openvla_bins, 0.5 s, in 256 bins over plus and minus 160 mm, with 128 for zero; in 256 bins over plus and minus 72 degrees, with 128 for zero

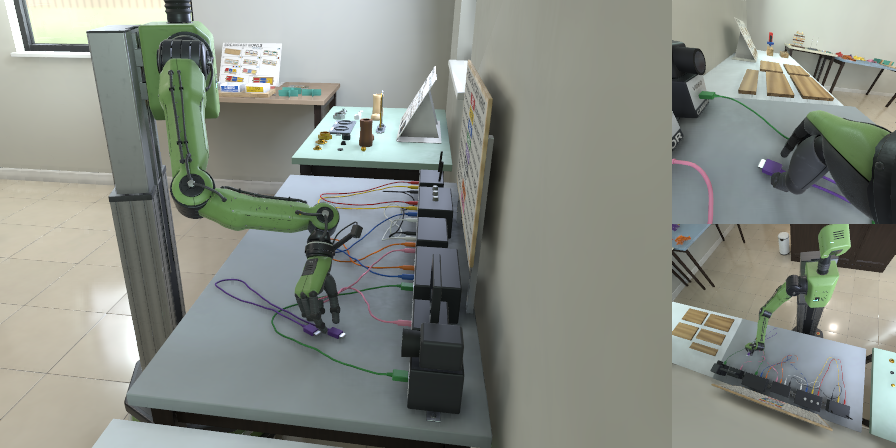R -14 205 1102, 31 94 15, -55 30 -78, 15, tips 15 26 124, 15 68 125, 6 44 74, -10 40 66. Base. Camera 663, 0 -91 -41

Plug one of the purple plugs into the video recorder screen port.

129 136 131 130 127 128 41 128 128 128 128 128 128 128 128 128 128 128 128 128 128 128
